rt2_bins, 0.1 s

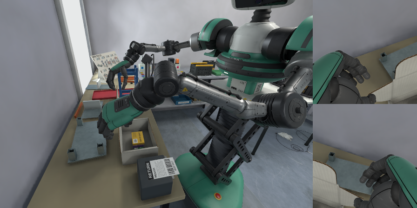R 582 -253 240, 12 41 -91, 96 -29 0, 29, tips 15 25 124, 21 69 125, 4 69 125, -12 70 122, -27 72 109. L 662 46 241, -10 -40 -91, -97 25 0, 29, tips 15 -25 124, 21 -69 126, 4 -69 125, -12 -70 122, -28 -71 109. Base. Camera 735 396 501, -44 -77 -47, -88 48 4

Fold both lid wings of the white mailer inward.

0 128 129 127 128 128 128 178 128 128 128 128 128 128 128 128 128 128 128 128 128 128 128 128 127 127 128 128 128 178 128 128 128 128 128 128 128 128 128 128 128 128 128 128 128 128 128 128
